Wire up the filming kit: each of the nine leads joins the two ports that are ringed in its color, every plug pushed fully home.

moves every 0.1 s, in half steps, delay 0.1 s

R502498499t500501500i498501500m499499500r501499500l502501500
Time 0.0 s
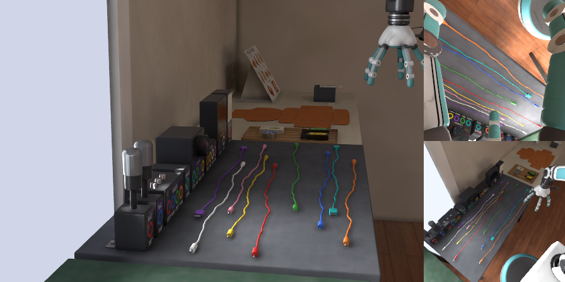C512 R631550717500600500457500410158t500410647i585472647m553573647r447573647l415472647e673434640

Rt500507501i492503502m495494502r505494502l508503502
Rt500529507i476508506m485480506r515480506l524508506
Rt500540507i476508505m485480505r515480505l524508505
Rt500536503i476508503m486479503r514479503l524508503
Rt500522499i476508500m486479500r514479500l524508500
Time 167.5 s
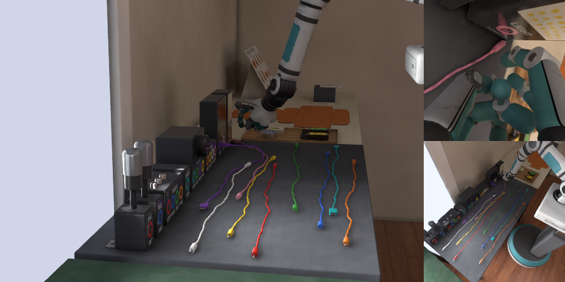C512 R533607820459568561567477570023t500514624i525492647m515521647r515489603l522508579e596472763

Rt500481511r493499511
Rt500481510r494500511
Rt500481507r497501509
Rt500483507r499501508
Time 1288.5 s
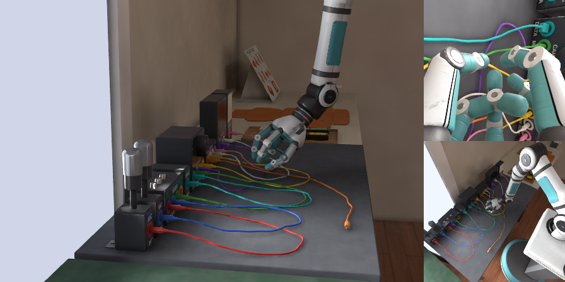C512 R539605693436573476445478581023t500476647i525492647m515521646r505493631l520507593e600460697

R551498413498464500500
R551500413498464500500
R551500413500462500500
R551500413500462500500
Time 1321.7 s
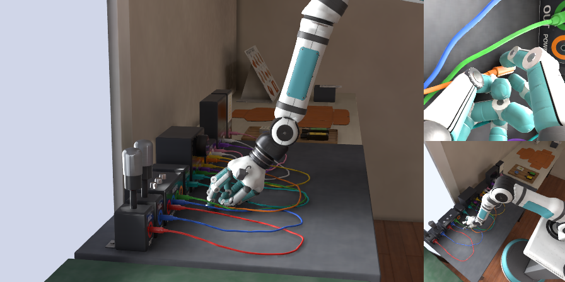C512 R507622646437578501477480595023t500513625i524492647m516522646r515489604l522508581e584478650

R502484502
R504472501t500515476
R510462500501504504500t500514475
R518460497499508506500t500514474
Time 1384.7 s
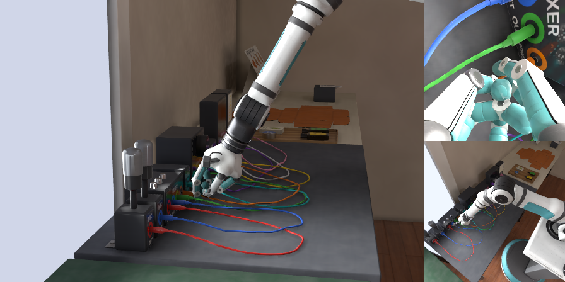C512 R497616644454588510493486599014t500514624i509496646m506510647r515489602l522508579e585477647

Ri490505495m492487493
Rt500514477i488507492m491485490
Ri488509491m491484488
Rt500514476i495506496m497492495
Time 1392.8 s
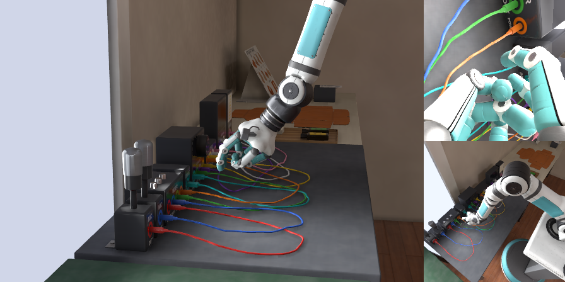C512 R518595645442580511493482598026t500516622i525492647m516522647r516488600l522508578e599450646

R593450485496500480500
R591456485496500480500
R585460486497500482500
R567470489497500486500
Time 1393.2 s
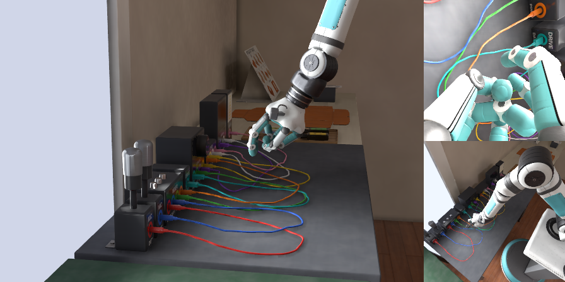C512 R535586641452587509491485598026t500516622i525492647m516522647r516488600l522508578e608439646

R550478493498500490500
R528490497499500494500
R510496500
hold
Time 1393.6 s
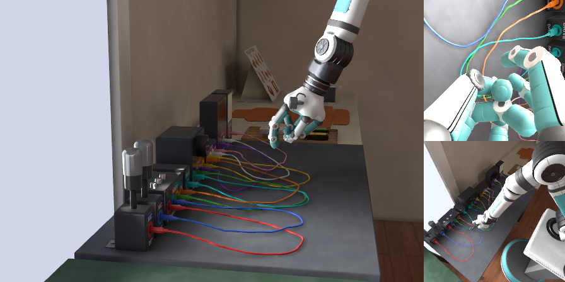C512 R546581639458590508490487599026t500516622i525492647m516522647r516488600l522508578e616433646

hold
hold
hold
hold
R505500503
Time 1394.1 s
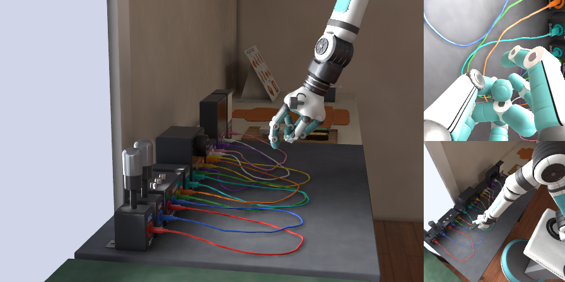C512 R546581639458591508490487599026t500516621i525492647m516522647r516488600l522508577e616433646

hold
hold
hold
Rt500487516i513496500m508511500r493499512
Rt500478516i523493505m514519505r490503517
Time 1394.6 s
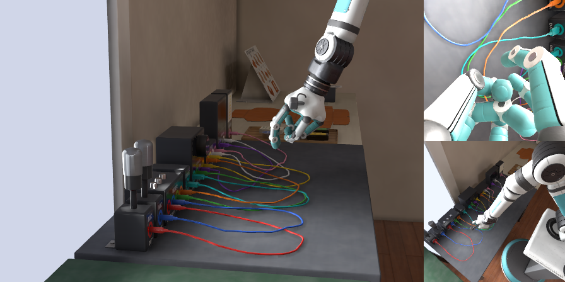C512 R547581640458591508490487599026t500516623i526492647m516522647r516488600l522508578e616433646

Rt500484507i523493504m514519504r489506518
Rt500481507i523492502m514519502r490510517
Rt500480507i521493499m513518499r491512516
Rt500479507i520493498m513517498r490513515
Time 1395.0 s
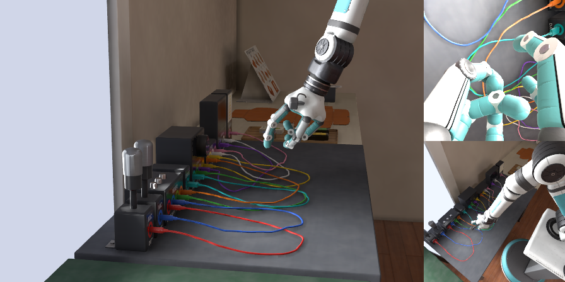C512 R546581640458591508490487599031t500492638i553483651m532545651r505494623l520507592e616433646

Rt500474507i519494497m512516497r489514514
Rt500466507i513496497m508511497r488516513
Rt500465504r488517511
Rt500468499r490514507
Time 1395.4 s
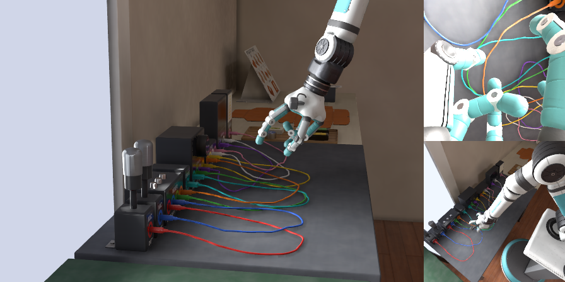C512 R546581640458591508490487599067t500463647i572477648m545561648r493509639l520506593e616433646

Rr494509504
hold
Rt500506500i483505500m489486500r487517503l490497521
Rt500504500i486505500m491488500r478529501l454485549
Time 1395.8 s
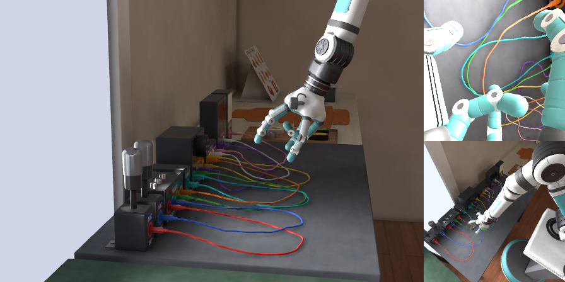C512 R546581640458591508490487599101t500432647i575476647m546564647r484523646l520506593e616433646

Rt500499500i492502499m496494499r480527500l424475550
Rt500493500i504499499m503503499r484522498l430477531
Rt500491500i509497500m506507500r489515499l453485510
Rt500490500i510497500m506509500r491512499l468490500
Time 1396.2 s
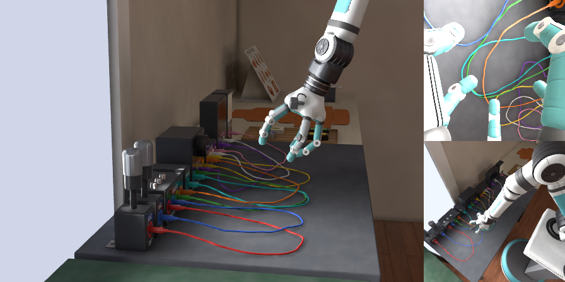C512 R546581640458591508490487599116t500433647i564479647m540554647r463551647l458486647e616433646

Rt500490500i511496500m506509500r493510500l478493499
Rt500488500i511496500m506509500r493509500l483494499
Rt500488500i511496500m507509500r494509500l488496500
Rt500493501i508497500r495507500l492497500
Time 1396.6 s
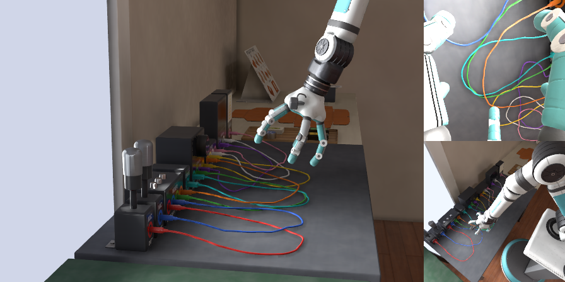C512 R546581640458591508490487599146t500419647i577475647m547565647r452565647l425476647e616433646

Rm503504500l493498500
Rt500497500r499502500
Rt500497499
Rt500499499
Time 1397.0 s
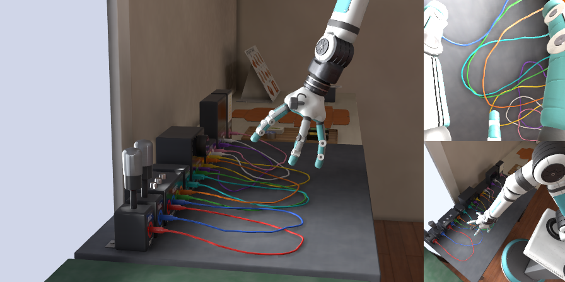C512 R546581640458591508490487599158t500410647i586472647m553573647r447573647l414472647e616433646

hold
hold
hold
hold
